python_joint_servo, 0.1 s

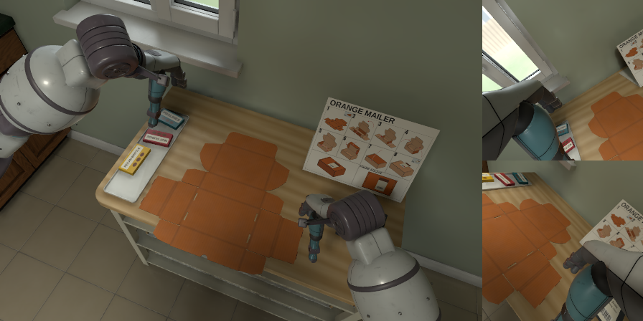R joints 60 53 -31 120 61 -93 27, 619 -258 1003, -24 -3 -97, 92 31 -24, 119, tips 21 -14 152, 30 130 154, 6 130 155. L joints 94 41 -43 113 55 -107 50, 714 177 1240, 0 1 -100, -100 0 0, 119, tips 22 14 152, 30 -130 154, 6 -130 154. Torso joints 485. Base. Camera 224 -156 1823, 55 15 -82, 34 -94 6
right.servo_j([1.055, 0.916, -0.533, 2.091, 1.062, -1.629, 0.476])
right.gripper.move(0.119)
right.move_thumb(0.021, -0.014, 0.152)
right.move_index(0.030, 0.130, 0.154)
right.move_middle(0.006, 0.130, 0.155)
left.servo_j([1.643, 0.716, -0.755, 1.976, 0.957, -1.866, 0.869])
left.gripper.move(0.119)
left.move_thumb(0.022, 0.014, 0.152)
left.move_index(0.030, -0.130, 0.154)
left.move_middle(0.006, -0.130, 0.154)
torso.move(0.485)
base.move(0.000, 0.000, 0.000)

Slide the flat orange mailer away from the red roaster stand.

right.servo_j([1.089, 0.906, -0.569, 2.090, 1.064, -1.636, 0.453])
left.servo_j([1.646, 0.716, -0.754, 1.977, 0.958, -1.868, 0.870])
torso.move(0.484)
